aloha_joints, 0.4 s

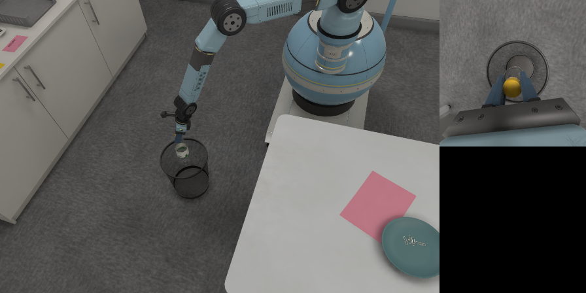R joints 53 82 4 71 -21 7 -146, 672 -635 445, 22 -27 -94, -91 -41 -10, 32. Camera 1524 8 1797, -52 -25 -82, -33 94 -8
[0.931, 1.425, 0.063, 1.247, -0.369, 0.121, -2.549, 0.34]

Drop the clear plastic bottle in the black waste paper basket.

[0.927, 1.577, 0.064, 1.095, -0.390, 0.117, -2.531, 0.01]
